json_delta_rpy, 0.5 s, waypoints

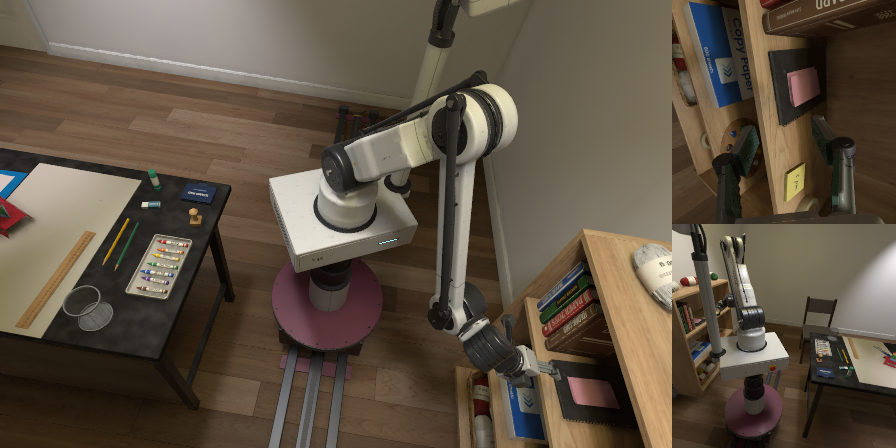R 639 271 89, 28 71 -64, 24 59 77, 62. Base. Camera 722 -368 1020, -55 28 -79, 34 94 9

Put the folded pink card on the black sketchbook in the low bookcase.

{"arm": {"position": {"x": -25.7, "y": -63.5, "z": 23.2}, "rotation": {"roll": 0.0, "pitch": 0.1, "yaw": -0.1}, "grip": 0.76}}
